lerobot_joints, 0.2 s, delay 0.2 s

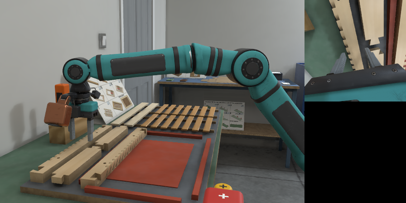R joints -7 34 62 0 84 -73, 977 105 72, 0 0 -100, -98 19 0, 56. Camera 662 1038 387, 8 -98 -20, -100 -8 0
{"j1.pos": -6.6, "j2.pos": 33.6, "j3.pos": 61.9, "j4.pos": -0.1, "j5.pos": 83.9, "j6.pos": -72.6, "grip.pos": 51}

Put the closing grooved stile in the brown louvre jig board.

{"j1.pos": -6.4, "j2.pos": 34.3, "j3.pos": 63.1, "j4.pos": 0.3, "j5.pos": 82.0, "j6.pos": -73.3, "grip.pos": 51}
